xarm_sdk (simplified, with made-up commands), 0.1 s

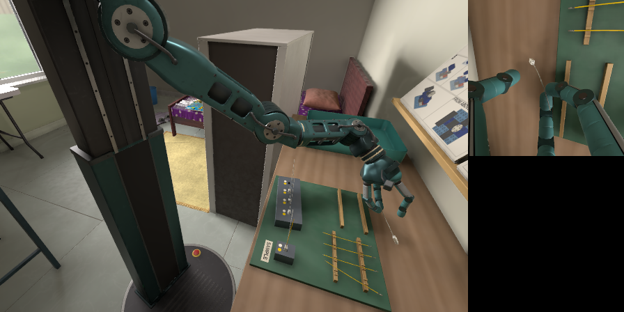R 585 353 96, 35 -9 -93, -91 21 -36, 27, tips 0 -48 153, 7 4 153, -8 4 153. Base. Camera 485 -271 572, -47 68 -55, 82 58 2
arm.set_servo_cartesian([585.0, 352.8, 96.0, -158.6, -0.3, -103.3])
arm.set_gripper_position(154)
arm.move_thumb(0.0, -48.2, 152.5)
arm.move_index(7.0, 4.1, 152.8)
arm.move_middle(-7.6, 4.4, 152.7)
base.move(0.0, 0.0, 0.0)

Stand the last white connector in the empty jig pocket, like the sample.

arm.set_servo_cartesian([601.2, 354.2, 107.3, -157.5, -0.1, -103.4])
arm.set_gripper_position(153)
arm.move_thumb(0.0, -48.3, 152.5)
arm.move_index(6.8, 3.8, 152.7)
arm.move_middle(-7.7, 3.7, 152.5)
base.move(0.1, 0.0, 0.0)
